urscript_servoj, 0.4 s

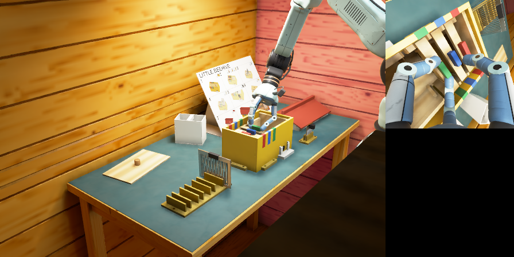R joints 31 42 109 52 54 -88, 433 -90 125, 14 63 -77, 95 14 29, 41, tips 0 -26 149, 29 17 147, -23 12 147. Torso joints 314. Base. Camera 98 1192 663, 38 -84 -39, -92 -40 -3
servoj([0.5396, 0.7317, 1.8990, 0.9122, 0.9461, -1.5301])
rq_move(182)
set_thumb([0.000, -0.026, 0.149])
set_index([0.029, 0.017, 0.147])
set_middle([-0.023, 0.012, 0.147])
set_torso([0.314])
set_base([0.000, 0.000, 0.0000])

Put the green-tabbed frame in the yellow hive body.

servoj([0.5392, 0.7340, 1.8992, 0.9146, 0.9426, -1.5325])
rq_move(186)
set_thumb([0.000, -0.025, 0.149])
set_middle([-0.022, 0.012, 0.147])
